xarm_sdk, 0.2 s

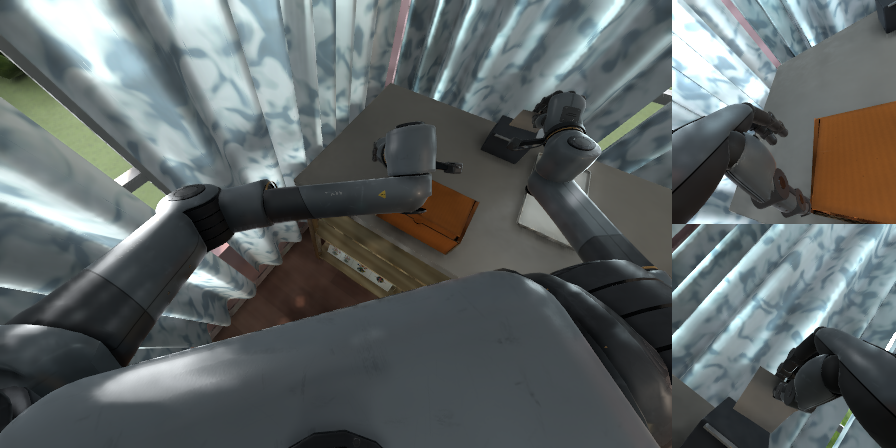R 500 -665 968, 59 -45 -67, 53 -40 75, 0, tips 17 41 123, 24 54 124, 6 53 125, -13 49 121. L 446 -237 915, 6 0 -100, -95 29 -6, 81, tips 17 2 124, 28 -95 125, 6 -96 125, -17 -95 121. Base. Head -14 62. Camera 113 -16 1354, 46 -11 -88, -24 -97 0
right.set_servo_cartesian([499.7, -665.1, 967.5, 131.7, 0.2, 52.7])
right.set_gripper_position(0)
right.move_thumb(16.6, 40.6, 123.2)
right.move_index(24.1, 54.2, 124.2)
right.move_middle(5.6, 52.8, 125.3)
right.move_ring(-12.8, 49.4, 120.5)
left.set_servo_cartesian([446.3, -237.4, 915.4, -176.8, 1.2, -107.0])
left.set_gripper_position(715)
left.move_thumb(16.7, 1.8, 124.0)
left.move_index(28.0, -95.3, 125.1)
left.move_middle(5.6, -95.7, 124.8)
left.move_ring(-16.9, -95.4, 121.1)
base.move(0.0, 0.0, 0.0)
head.move(-14.1, 61.9)

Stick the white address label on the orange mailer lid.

right.set_servo_cartesian([506.5, -647.1, 977.2, 131.9, -0.3, 53.7])
right.move_thumb(16.9, 46.2, 121.3)
right.move_index(24.2, 50.0, 122.6)
right.move_middle(5.6, 49.0, 123.6)
right.move_ring(-13.0, 49.6, 120.5)
left.set_servo_cartesian([446.4, -237.3, 915.4, -176.8, 1.2, -107.0])
left.set_gripper_position(713)
left.move_thumb(16.6, 1.7, 124.0)
left.move_index(28.1, -94.9, 125.2)
left.move_middle(5.6, -94.8, 125.4)
left.move_ring(-17.0, -95.6, 121.1)
base.move(-0.1, 0.0, 0.0)
